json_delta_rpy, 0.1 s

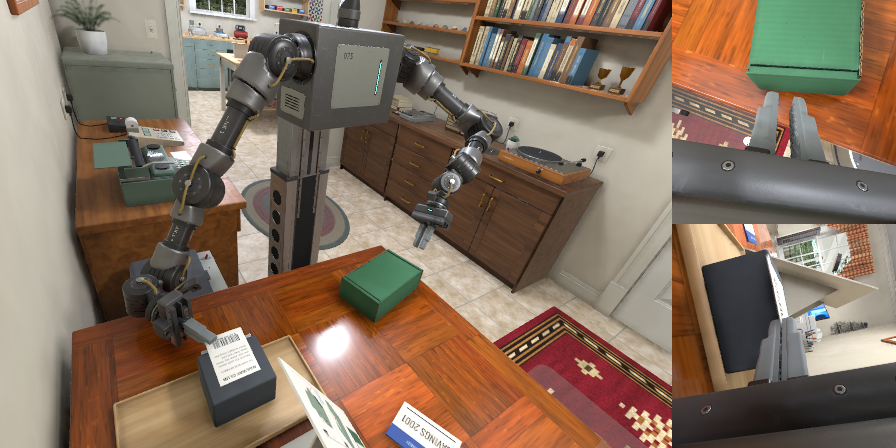R 406 -614 82, 95 32 0, 0 0 100, 0. L 459 31 112, 20 -63 -75, -97 -1 -25, 12. Base. Camera 874 -783 668, -59 62 -52, 66 74 13

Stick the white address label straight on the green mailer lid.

{"right": {"position": {"x": -4.7, "y": -1.8, "z": 11.9}}}
